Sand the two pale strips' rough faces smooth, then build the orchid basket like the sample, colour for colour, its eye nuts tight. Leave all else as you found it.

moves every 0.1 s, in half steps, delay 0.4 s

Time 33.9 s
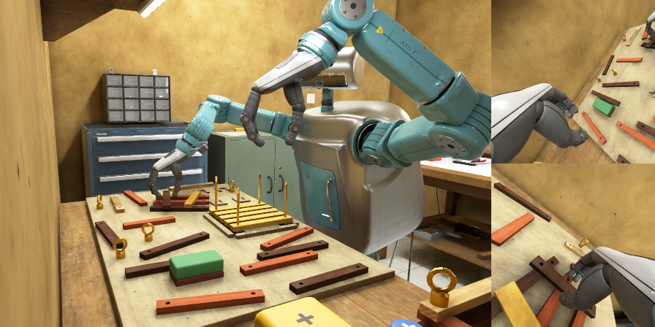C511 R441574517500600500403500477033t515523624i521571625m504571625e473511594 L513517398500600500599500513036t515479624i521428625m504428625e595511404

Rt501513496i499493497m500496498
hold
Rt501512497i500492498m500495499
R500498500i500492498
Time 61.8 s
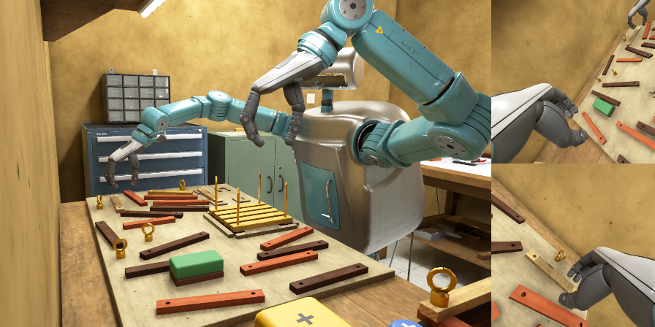C511 R406568521500600500411500455034t515522625i522571626m504571625e474508590 L513517398500600500599500513036t515479624i521428625m504428625e594511404

hold
R500518500
R500536500
R502544500
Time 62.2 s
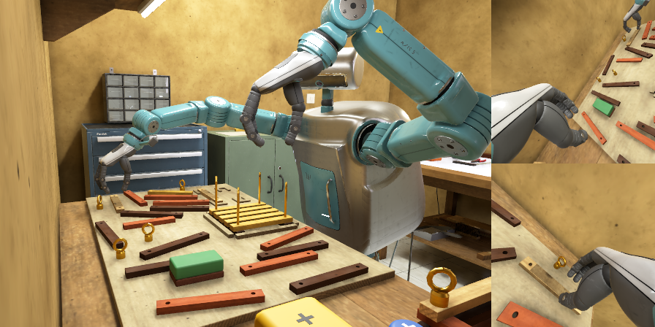C511 R402570517501600500411501455034t515522625i522571626m504571625e473513581 L513517398500600500599500513036t515479624i521428625m504428625e594511404

R500536500t500505499i500495499m500498500
R500522500500502502500t500510499i500490499m500492500
R500510500t500512500i500489500m500488500
R500502500500500500500i500496500
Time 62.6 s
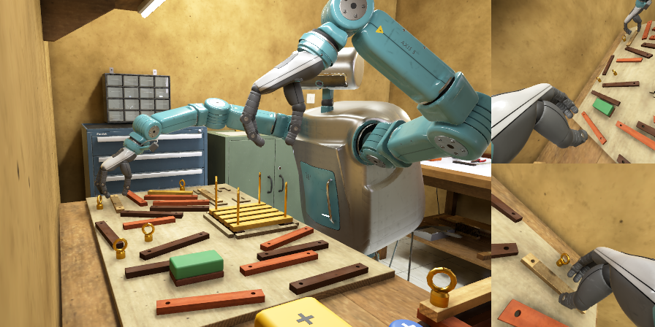C511 R402574517500600500411500455034t515522625i522571626m504571625e473515581 L513517398500600500599500513036t515479624i521428625m504428625e594511404

R500502500t501499500m501500500
R500504500t501505498i499496499m501499499
Rt501511496i499492497m500497498
Rt501515495i499490497m500496498
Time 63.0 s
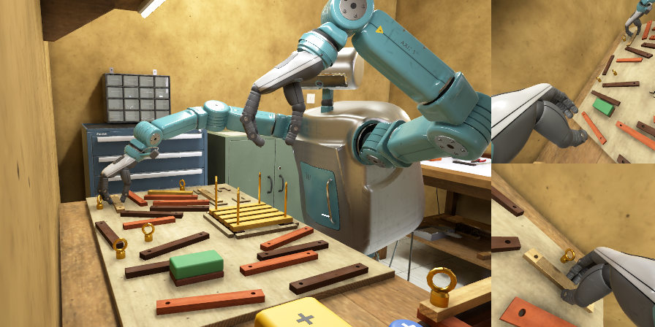C511 R402578517499600500410499456019t515529625i522563626m504563626e472517582 L513517398500600500599500513036t515479624i521428625m504428625e594511404

Rm500496498
R500498500i500490497m500495498
R503478503500492500500
R511460505500482500500e504476521
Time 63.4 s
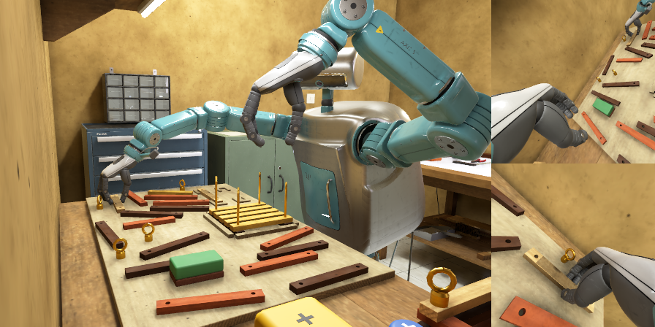C511 R402579517500600500410500455018t515530624i521562625m504563625e472517581 L513517398500600500599500513036t515479624i521428625m504428625e594511404

R531460509500464500500
R550474515500446500500
R559484519498436500500
R563488520498434500500
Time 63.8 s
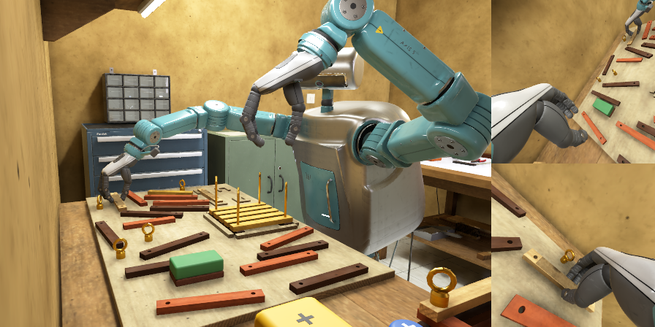C511 R403576517500600500412500452017t515530624i522562625m504563625e472517582 L513517398500600500599500513036t515479624i521428625m504428625e594511404

R565492520500436500500
R565494520500436498500e503514542
R564496518500434498500
R564496518500434498500
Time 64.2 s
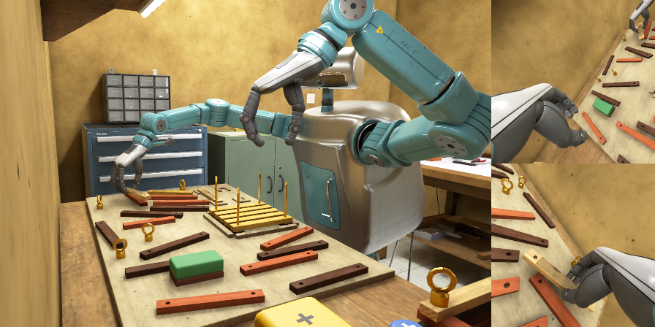C511 R413571521499600500437499422017t515530624i522562625m504563625e472514594 L513517398500600500599500513036t515479624i521428625m504428625e595511404

R565500520500436498500
R565500520500436498500
R566500519500434498500
R566500519500434498500e500506502
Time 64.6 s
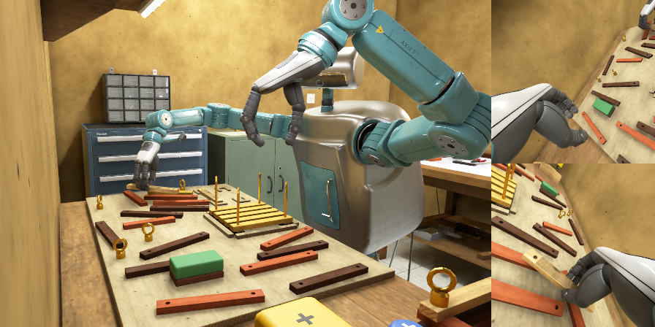C511 R427569525499600500479499402017t515530624i522562625m504563625e473518605 L513517398500600500599500513036t515479624i521428625m504428625e595511404

R565500520500434498500
R565500520502434498500
R564500518502436500500
R564500518500436500500
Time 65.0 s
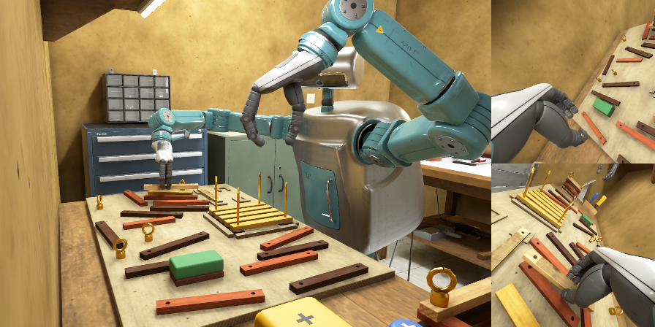C511 R440569529500600499526499403017t515530624i522562625m504563625e473522608 L513517398500600500599500513036t515479624i521428625m504428625e595511404

R565500520500436498500e498502491
R564500518502436498500e497496485
R564500518502436498500e497496485
R564502518500436498500e498500489
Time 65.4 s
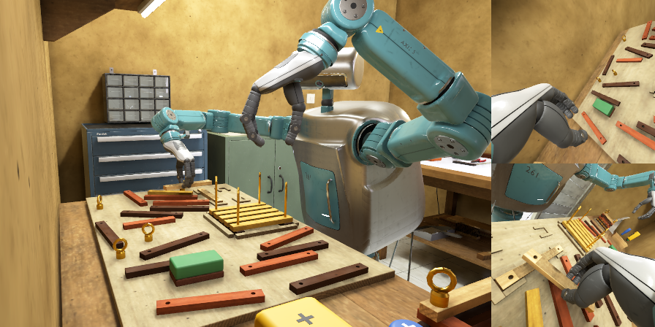C511 R454569533499600500567500426017t515530624i522562625m504563625e473523608 L513517398500600500599500513036t515479624i521428625m504428625e594511404

R563502520500436500500e497502487
R563502520500436500500e497500485
R564504518502436500500e496502481
R564506518502436498500e496500479
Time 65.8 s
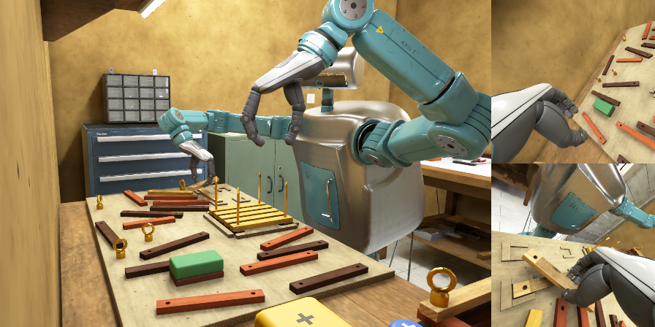C511 R468569537500600500594500465017t515530624i522562625m504563625e473523606 L513517398500600500599500513036t515479624i521428625m504428625e594511404

R562508518500438498500
R556512516500442500500
R536522512500460500500
R515528505500482498500
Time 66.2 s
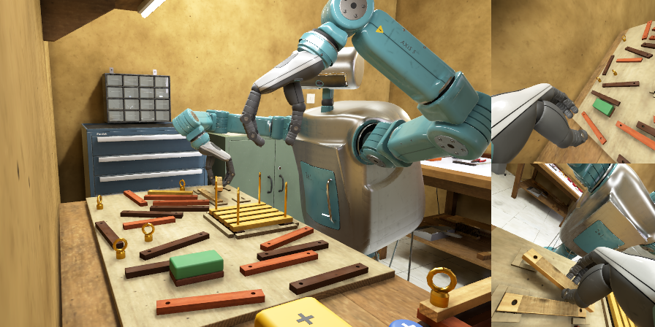C511 R481569541499600500599501512017t515530624i522562625m504563625e472524603 L513517398500600500599500513036t515479624i521428625m504428625e594511404

R504520501
hold
Rt503514496i499490497
hold
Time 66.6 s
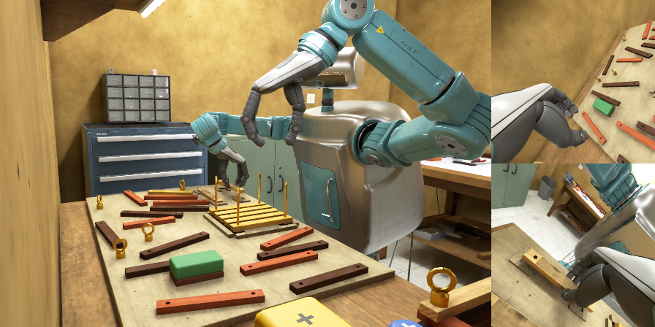C511 R491573544500600499589500546017t515530624i522562625m504563625e472525599 L513517398500600500599500513036t515479624i521428625m504428625e595511404

R500500500502500500500
R500506500504502501500
R502514500506504501500
R502516502
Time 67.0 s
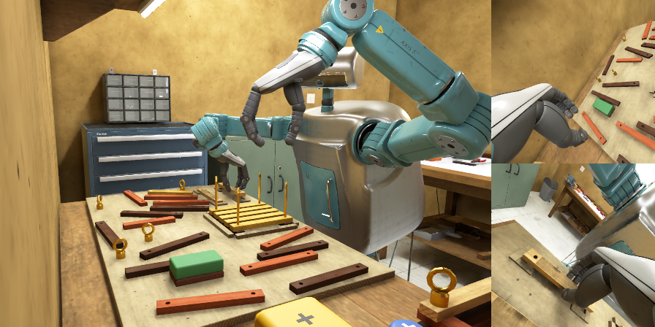C511 R491575544501600500589500546017t515530624i522562625m504563625e471527599 L513517398500600500599500513036t515479624i521428625m504428625e595511404

R500512500502502500500
R500510500
R500510500
hold
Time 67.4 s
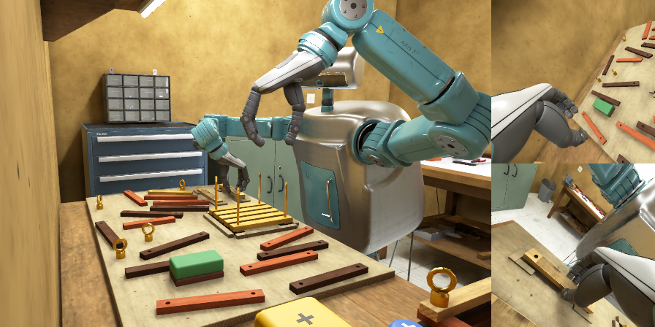C511 R491577545500600503589499545017t516530624i522562625m504563625e471527598 L513517398500600500599500513036t515479624i521428625m504428625e595511404

Rt501514496m500496499
hold
R498508500
hold
R500504500
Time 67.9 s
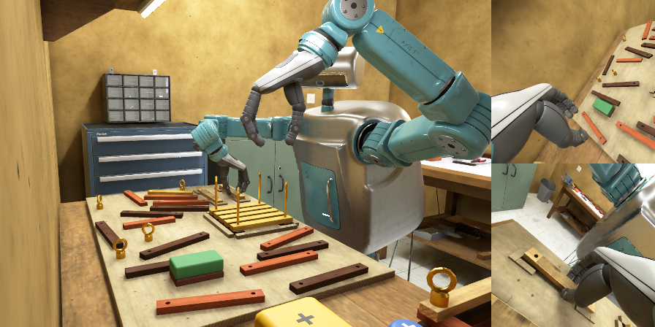C511 R491578545500600503590499544017t516530624i522562625m504562625e471528598 L514517398500600500599500513036t515479624i521428625m504428625e595511404

R500500500e500492500
R500498500
hold
R500500500
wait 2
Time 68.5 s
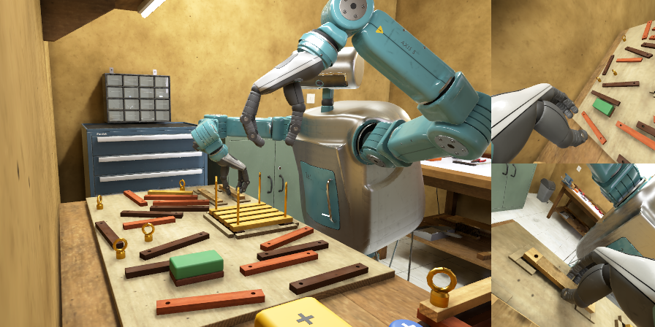C511 R491577545500600503590499544017t515530624i522562625m504563625e471527598 L513517398500600500599500513036t515479624i521428625m504428625e595511404

R500496500
R500492500
R500492500
Rt500514496
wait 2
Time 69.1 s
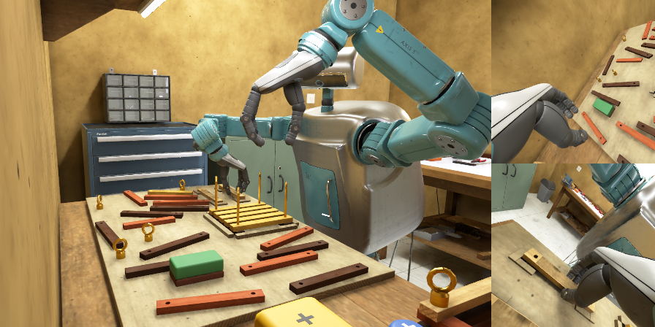C511 R491577545500600503590499544017t515530624i522562625m504563625e471527598 L513517398500600500599500513036t515479624i521428625m504428625e595511404

R500502500502498498500
R498506500
R498510500
R500510500
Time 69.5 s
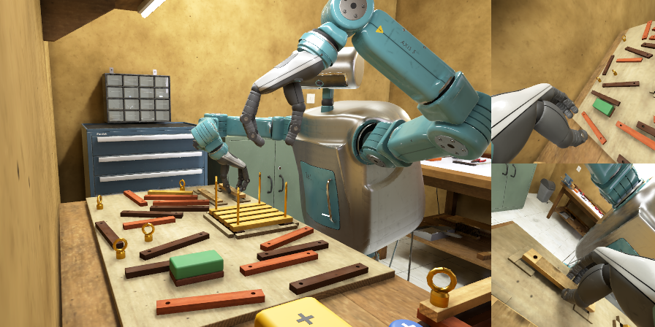C511 R491576545500600503590499544017t515530624i522562625m504563625e471526598 L513517398500600500599500513036t515479624i521428625m504428625e595511404

R502510500
R500508500
R500506500
hold
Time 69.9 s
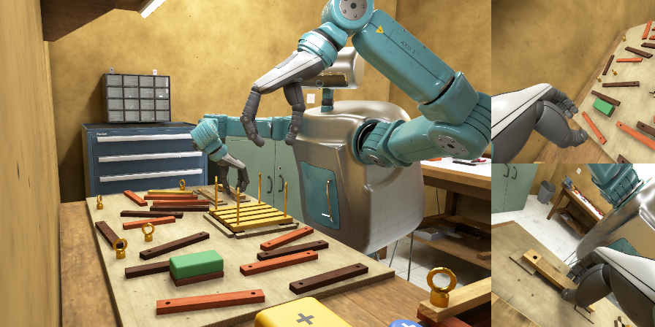C511 R491577545501600504589498545017t514530624i522562625m504563625e471527597 L513517398500600500599500513036t515479624i521428625m504428625e595511404

hold
R500496500
R500488500
R500488500
hold
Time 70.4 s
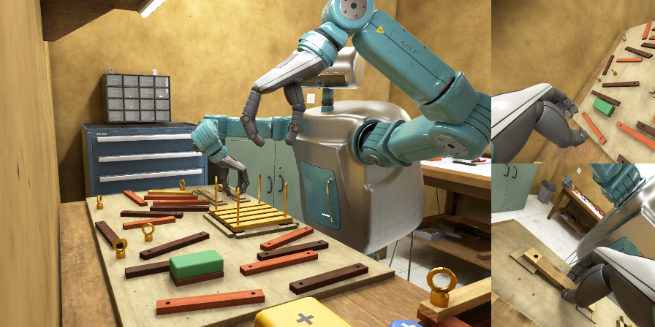C511 R491578545500600504589498545017t514530624i522562625m504563625e471528597 L513517398500600500599500513036t515479624i521428625m504428625e595511404

R500498500
hold
hold
R500500500500502500500
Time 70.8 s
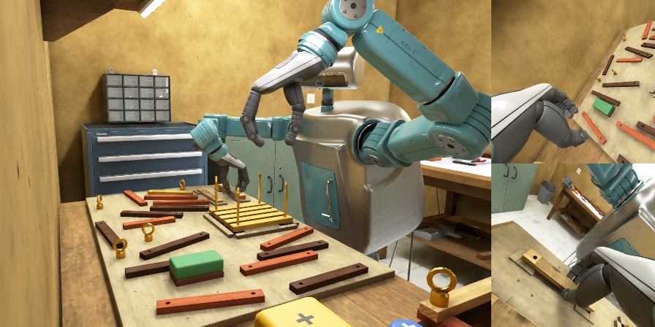C511 R491577545501600504589498545017t514530624i522562625m504563625e471527597 L513517398500600500599500513036t515479624i521428625m504428625e595511404

R500502500498504498500
R500506500498504498500
R500510500
R500510500
R500508500
R500506500
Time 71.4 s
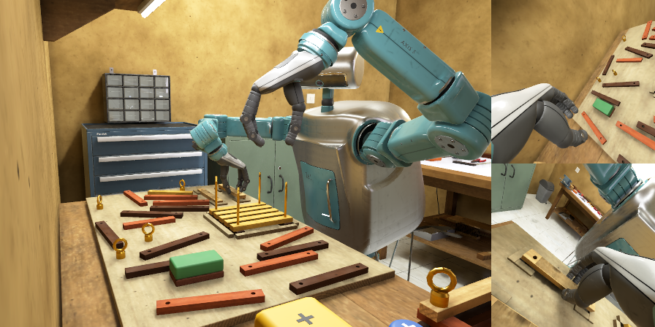C511 R491577545502600503590497544017t514530624i522562625m504563625e471527598 L513517398500600500599500513036t515479624i521428625m504428625e595511404

hold
hold
Rt501507498i499495498m500498499 L483490504t500506500i500494500m500494500
Rt499500500i500499500m500499500 L461482510t500511500i500489500m500488500
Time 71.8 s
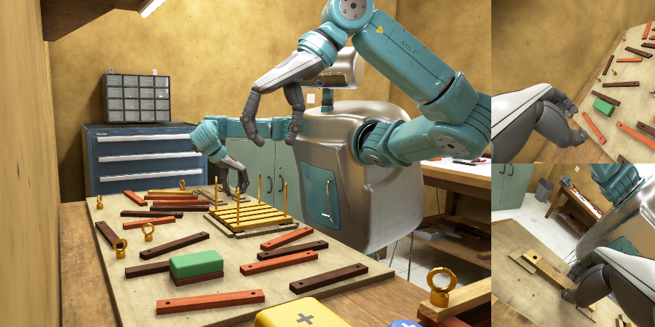C511 R491579545502600503590497543017t514530624i522562625m504563625e471529598 L513517398500600500599500513036t515479624i521428625m504428625e595511404

Rt500499500i500501500m500501500 L431494516t500513500i500488500m500487500
Rt500498500i500501500m500502500 L414518520500504500500i500492500
R498502500t500498500i500502500m500502500 L416542520500524500500e445494506
R498498500500502500500t500499500i500499500m500499500 L429556517500546500500e454508504
R500478500500508500500t500493501i500506500m500505500 L442566512500558502500e456518503
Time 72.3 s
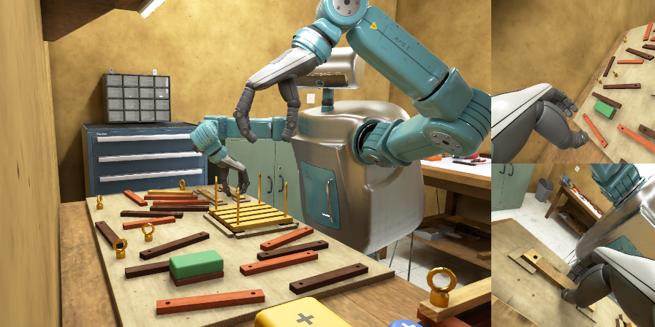C511 R491579545501600503590497543018t514530624i521563626m504564625e471529598 L510515399500600500599500513047t515484624i521422625m504422625e591509405

R500458500500518500500t501491501i500508500m500507500 L453576510500562502500
R498448502500538500500t501494500e505470532 L465584509500562500500
R496444499500558500500e510466545 L472586508502562500500
R496446501500566500500e514472556 L480586506502560502500
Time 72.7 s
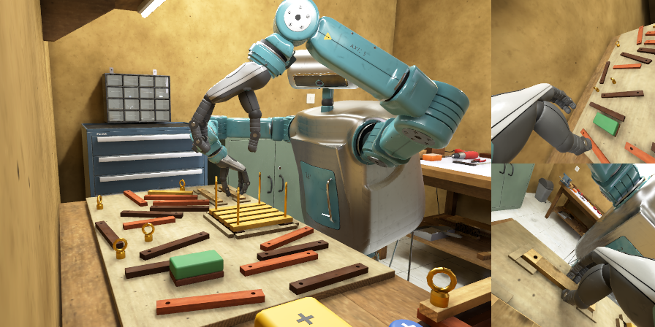C511 R491578545501600503590497543022t514528624i522565626m504565626e471528598 L493522403501600500600499496064t515493624i521414625m504414625e579507406

R494448501498566500500e517480561 L485590503500560502500
R492446500498566500500e520478558 L489590502498562500500
R490446500500568500500e522476556 L493586503498560500500
R485448501500568500500e525478555 L496576501500550500500
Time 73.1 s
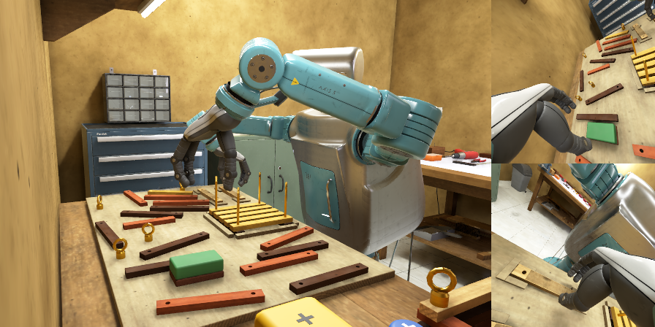C511 R491568545502600503598498518036t515521624i522572626m504572626e472523604 L485539405501600501588500453064t515493624i521414625m504414625e569514407

R484450500500566502500e526482551 L498560500500540500500
R480450500500566502500e527482547 L500532500498524500500
R477452501500566500500e527480543
R471456500500566500500e527476537 L500500500500500500500
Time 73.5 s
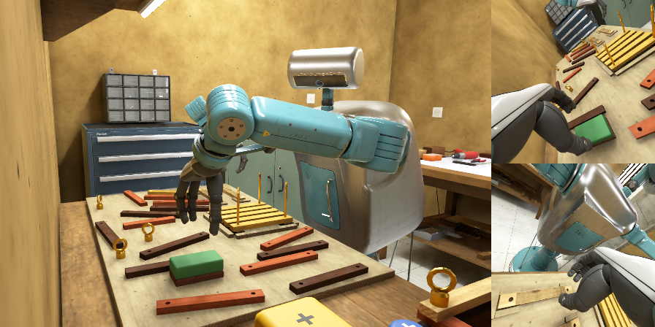C511 R489557545502600501595498469036t515521624i522572626m504572626e476518616 L482558406500600500559500420064t515493624i521414625m504414625e557521410

R467460499500566500500
R462464498500566500500
R459466499500568502500
R455472498500568502500
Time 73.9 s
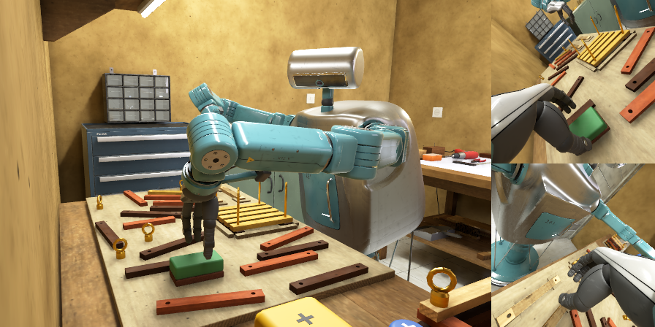C511 R485546545502600500569499427036t515521624i522572626m504572626e482514626 L482566406500600500543500410064t515493624i521414625m504414625e551524414

R453476498500566500500
R449482497500566500500e513476505
R447488499500568500500
R447492499502568502500
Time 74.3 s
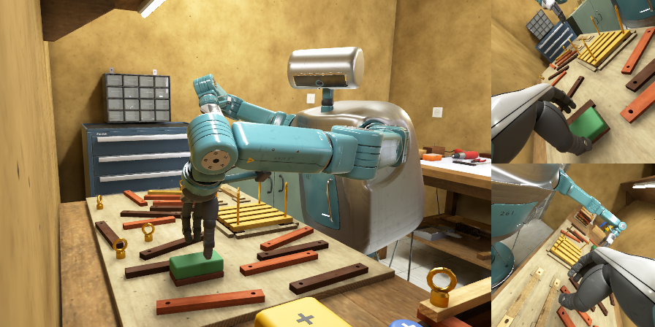C511 R477538544501600499526499404036t515521624i522572626m504572626e487510632 L482566406500600501543500410064t515493624i521414625m504414625e551524413

R449498497502566500500
R458510497500562500500
R467520499500556500500
R482516500500534502500
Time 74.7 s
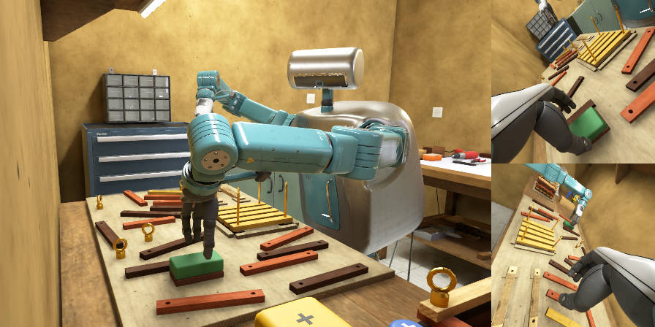C511 R466534544501600499477499403036t515521624i522572626m504572626e489506634 L482566406500600500544500410064t515493624i521414625m504414625e551525413

hold
hold
hold
hold
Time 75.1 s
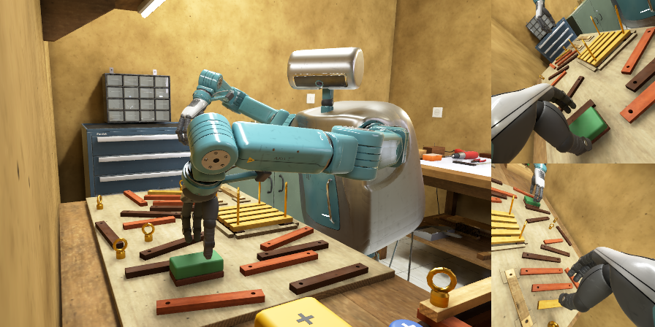C511 R457536543501600500437500422036t515521624i522573626m504572626e489503632 L482566406500600500544500410064t515493624i521414625m504414625e551525413

L500518500
L500536500
L500544498
L500540498t500496500i500503500m500503500
L500526500t500491500i500508500m500508500
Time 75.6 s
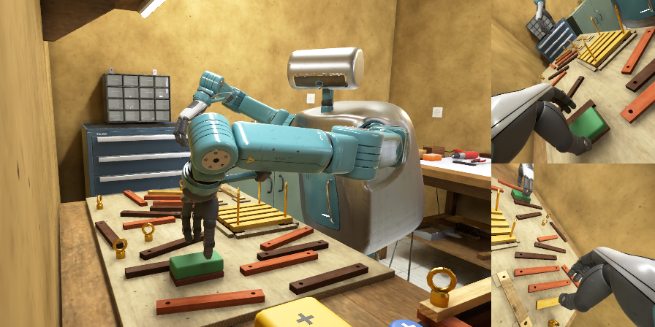C511 R456537543500600500433499426036t515521624i522573626m504572626e489503631 L482566406500600500544500410064t515493624i521414625m504414625e551525413

L500512500t500487500i500512500m500512500
L500504500498500502500t500499500i500501500m500501500
Lt501492499i500505499m500502499
L500502500500500500500t502480496i500512498m500505498
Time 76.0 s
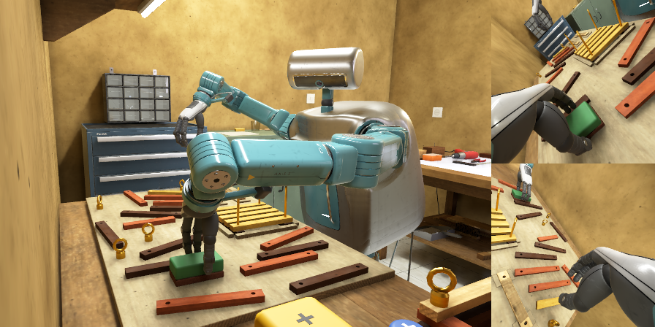C511 R456537543500600500433500426036t515521624i522572626m504572626e489503631 L482574406500600501543500410063t515492624i521415625m504414625e551529413

Lt503467491i499521495m500512497
Lt502468491i499522495
Lt502468491i499523495m500512498
L500496500
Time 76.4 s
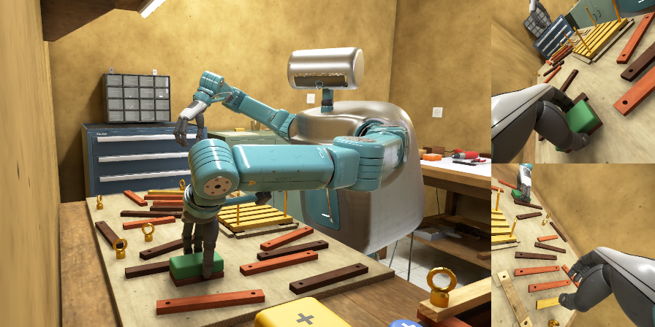C511 R456537543500600500433500426036t515521624i522572626m504572626e489503631 L482576406500600500543500410048t515484624i521422625m504421625e552529412

L500474500
L499446504t503469491i500520495m501510497
L500418520t503472493i500518496m501509498
L501402541t502474494i499517497m500508498e515454495
